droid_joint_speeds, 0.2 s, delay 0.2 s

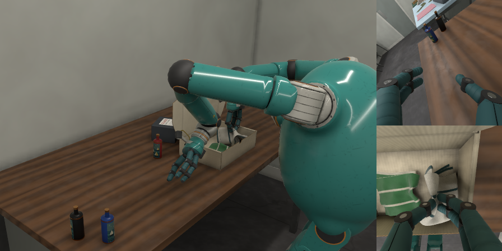R joints 74 53 -62 108 -101 91 -21, 437 -154 85, 0 0 -100, -2 -100 0, 0, tips 0 -13 146, 12 4 147, -12 3 147. L joints 104 51 -120 118 -102 102 51, 366 347 95, 1 82 -58, 79 -36 -49, 63, tips 0 41 145, 12 -40 147, -12 -40 147. Torso joints 473. Base. Camera -263 1205 704, 52 -76 -38, -82 -58 3

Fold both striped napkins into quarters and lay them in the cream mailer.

[-0.02, -0.34, -0.14, -0.22, -0.19, -0.08, 0.11, 1.00, 0.000, 0.000, 0.000, 0.000, 0.000, 0.000, 0.000, 0.000, 0.000, -0.27, 0.33, -0.55, -0.02, -1.10, 0.17, 0.83, 0.49, 0.000, 0.000, 0.000, 0.000, 0.000, 0.000, 0.000, 0.000, 0.000, 0.000, 0.000, 0.000, 0.00]
